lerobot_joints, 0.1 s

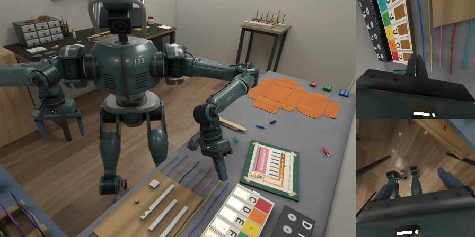R joints 106 55 -88 122 -74 98 -112, 363 -204 132, 0 0 -100, 0 -100 0, 110. L joints 98 56 -100 106 59 -76 -14, 555 309 65, 52 22 -82, -77 -28 -57, 5. Torso joints 265. Base. Camera 1031 80 635, -81 13 -57, 14 99 3
{"right_j1.pos": 106.0, "right_j2.pos": 55.2, "right_j3.pos": -88.1, "right_j4.pos": 122.2, "right_j5.pos": -74.1, "right_j6.pos": 97.7, "right_j7.pos": -111.7, "right_grip.pos": 100, "left_j1.pos": 97.8, "left_j2.pos": 56.3, "left_j3.pos": -100.5, "left_j4.pos": 106.3, "left_j5.pos": 59.0, "left_j6.pos": -76.1, "left_j7.pos": -14.2, "left_grip.pos": 5, "t1.pos": 265.0, "forward.pos": 0.0, "left.pos": 0.0, "turn_left.pos": 0.0}

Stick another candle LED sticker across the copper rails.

{"right_j1.pos": 106.2, "right_j2.pos": 55.1, "right_j3.pos": -88.0, "right_j4.pos": 122.1, "right_j5.pos": -73.9, "right_j6.pos": 97.9, "right_j7.pos": -111.8, "right_grip.pos": 100, "left_j1.pos": 100.8, "left_j2.pos": 64.6, "left_j3.pos": -102.4, "left_j4.pos": 103.8, "left_j5.pos": 66.6, "left_j6.pos": -70.2, "left_j7.pos": -29.5, "left_grip.pos": 6, "t1.pos": 263.5, "forward.pos": 0.0, "left.pos": 0.0, "turn_left.pos": 0.0}
